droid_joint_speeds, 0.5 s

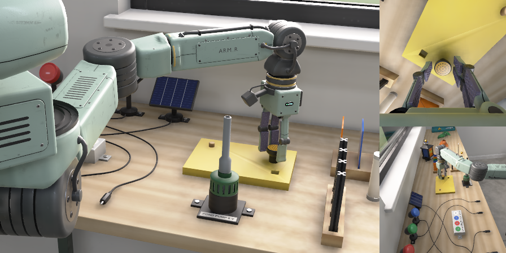R joints -50 99 90 71 -99 -93 -5, 830 150 50, 0 0 -100, 29 96 0, 48. Torso joints 572. Base. Camera 16 -612 576, 55 73 -40, 80 -60 2

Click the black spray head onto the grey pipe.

[0.00, 0.00, 0.00, 0.00, 0.00, 0.00, 0.00, 0.80, 0.000, 0.000, 0.000, 0.000]
